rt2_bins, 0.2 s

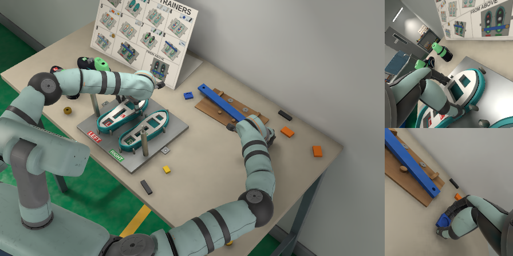R 703 -344 13, 0 0 -100, 93 -36 0, 28, tips 13 17 105, 18 58 105, 4 58 105. L 647 125 47, -1 1 -100, -33 -95 -1, 64, tips 13 -3 105, 17 -79 107, 3 -80 106. Base. Camera -214 -514 1195, 58 27 -77, 43 -90 1

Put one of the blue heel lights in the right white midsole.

0 128 128 128 128 128 128 214 128 128 128 128 128 128 128 130 128 128 129 145 128 128 128 52 128 128 128 128 127 128 128 128 128 128 128 128
